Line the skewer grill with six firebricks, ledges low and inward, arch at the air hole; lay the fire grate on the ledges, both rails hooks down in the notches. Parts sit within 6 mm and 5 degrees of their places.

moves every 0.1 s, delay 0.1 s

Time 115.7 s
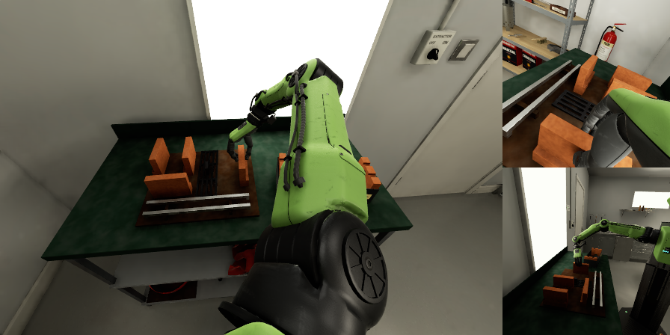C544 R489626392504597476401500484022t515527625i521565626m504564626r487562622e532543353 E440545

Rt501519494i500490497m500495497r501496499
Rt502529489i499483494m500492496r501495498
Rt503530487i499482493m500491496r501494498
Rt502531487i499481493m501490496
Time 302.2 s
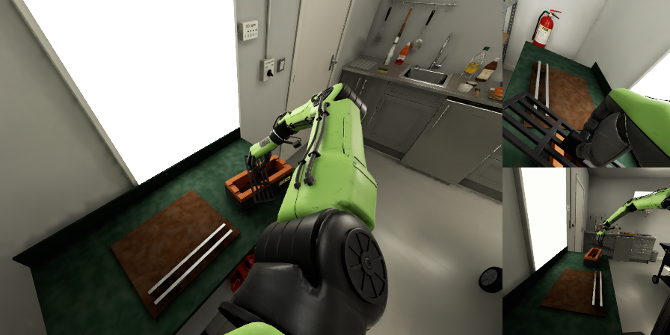C544 R506643393491600496404491475006t516537624i519558626m503557625r488552622e546554349 E440545

R498499516500518497500
R500501515500518497500
R502503514500518497500
R503503514499518497500
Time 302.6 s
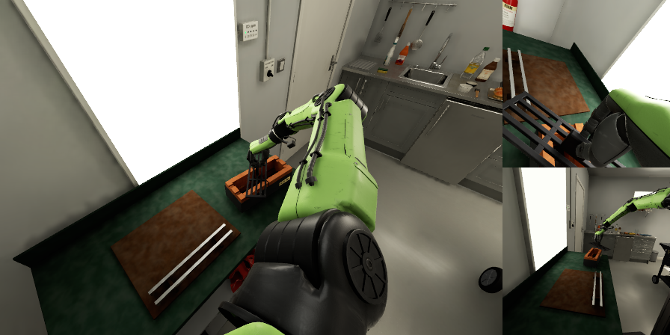C544 R506644400495600497400495501006t516537624i519558626m503557625r488552622e547554349 E440545

R503501515499518498500
R502499516500518498500
R502498516500517498500
R502498516500517499500
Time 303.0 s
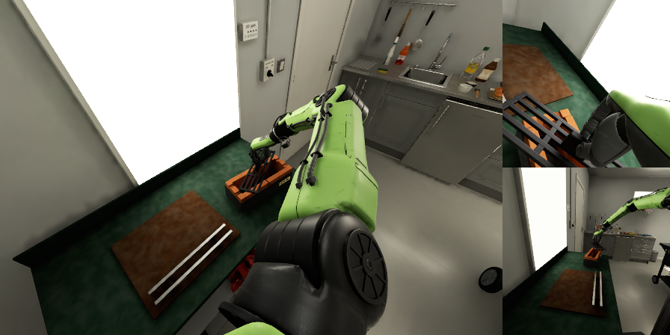C544 R507645407498600497404499528006t516537624i519558626m503557625r488552622e547555348 E440545

R503497516499518499500
R504497515499518499500
R504498515500518500500
R504498514500517500500
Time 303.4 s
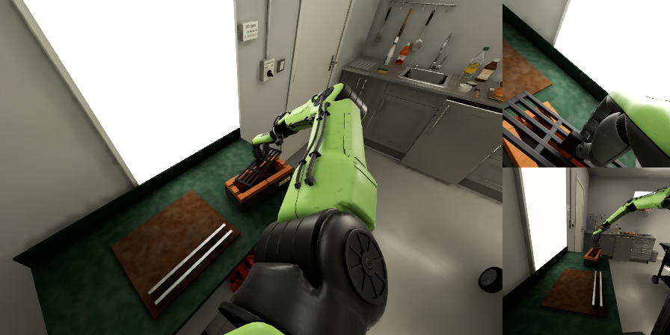C544 R509646414498600496415501553006t516537624i519558626m503557625r488552622e546554349 E440545

R504498511499515500500
R503498509499512500500
R502498506500509500500
R501497504500506500500
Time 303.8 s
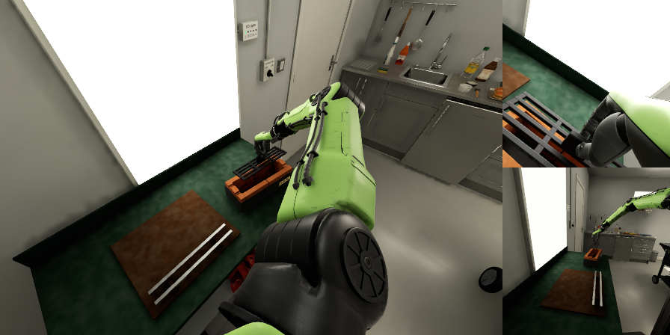C544 R511646418497600495428501570006t516537624i519558626m503557625r488552622e545553349 E440545

R500497501500503500500
R500497500
hold
hold
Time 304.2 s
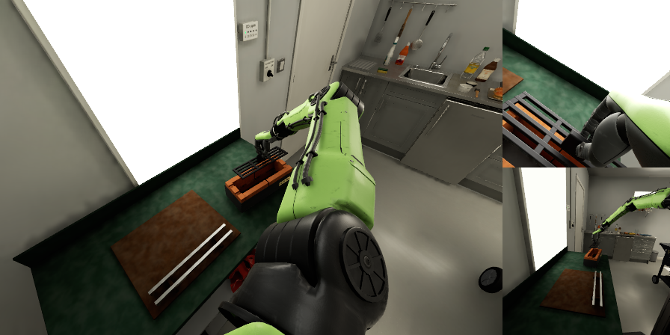C544 R511646419497600495431501573006t516537624i519558626m503557625r488552622e545553349 E440545

R499496500499500500500
R499495499498501501500
hold
hold
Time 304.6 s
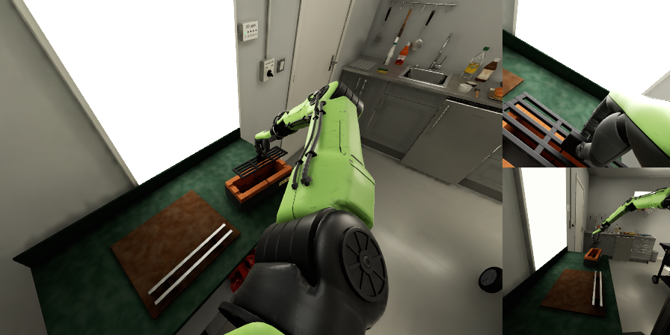C544 R511645419496600493432502573006t515537624i519558626m503557625r488552622e544553349 E440545

hold
R500499500e498503501
R500505500e498509501
R499513499e498515501
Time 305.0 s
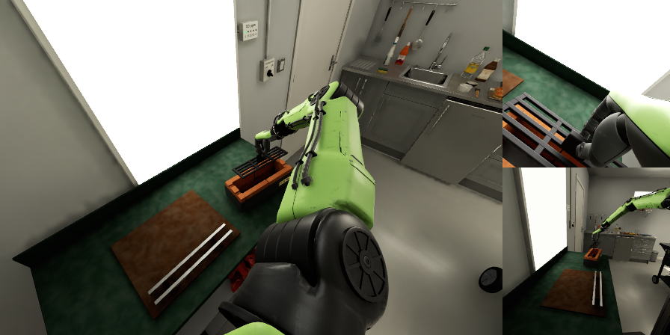C544 R511645419496600493432502573006t515537624i519558626m503557625r488552622e544553350 E440545

R499520499e499519500
R500523500e499522500
R500522501e499522500
R500520501e499521500
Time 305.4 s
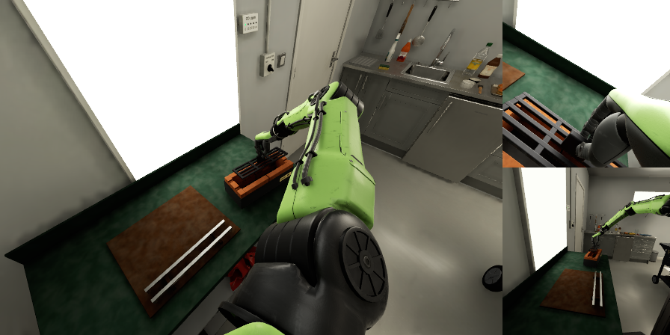C544 R511646419496600494432502573006t515537624i519558626m503557625r488552622e545552349 E440545

R499520501e499521500
R499520501e499521500
R499517500e498520501
R499510501e498516501
